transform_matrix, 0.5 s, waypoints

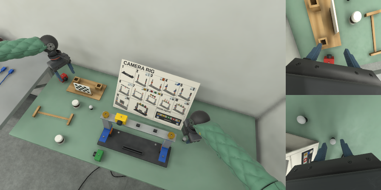R 696 -503 53, 1 0 -100, -88 -48 -1, 44. L 826 249 104, -12 -27 -95, -92 40 0, 72. Base. Camera 270 -313 978, 55 10 -83, 28 -96 8
right matrix: 0.482 -0.876 0.007 0.696 -0.876 -0.482 -0.001 -0.503 0.004 -0.005 -1.000 0.053; gripper: 0.044
left matrix: -0.380 -0.917 -0.120 0.826 -0.875 0.398 -0.274 0.249 0.299 0.001 -0.954 0.104; gripper: 0.072
base: 0.000 0.000 0.000

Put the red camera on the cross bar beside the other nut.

right matrix: 0.482 -0.876 0.007 0.696 -0.876 -0.482 -0.001 -0.503 0.004 -0.006 -1.000 0.053
left matrix: -0.238 -0.969 -0.064 0.857 -0.935 0.246 -0.256 0.314 0.264 -0.001 -0.964 0.056
